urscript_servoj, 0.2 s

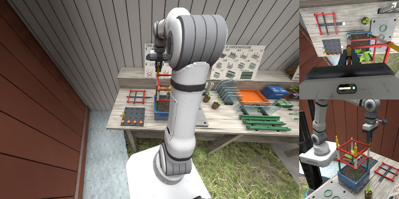R joints 13 14 91 0 76 6, 544 -111 373, -1 0 -100, -32 -95 0, 14. Torso joints 465. Base. Head -18 48. Camera -1 126 735, 64 -21 -74, -31 -95 0
servoj([0.2275, 0.2379, 1.5917, 0.0027, 1.3194, 0.0977])
rq_move(223)
set_torso([0.465])
set_base([0.000, 0.000, 0.0000])
set_head([-0.3130, 0.8366])

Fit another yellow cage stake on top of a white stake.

rq_move(183)
set_head([-0.3106, 0.8374])
